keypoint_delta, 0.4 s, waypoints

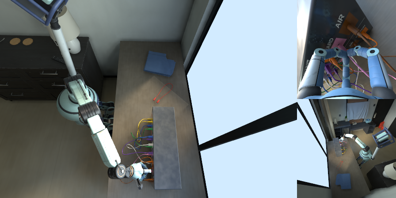R 46 1045 -2, 68 73 0, -73 68 -2, 1, tips 0 -6 130, 9 4 133, -9 4 134. Base. Camera 1208, 4 89 45, 100 -5 0

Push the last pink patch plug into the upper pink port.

R507499502510492500491509499t500514489i475487474m526486473 B500500500
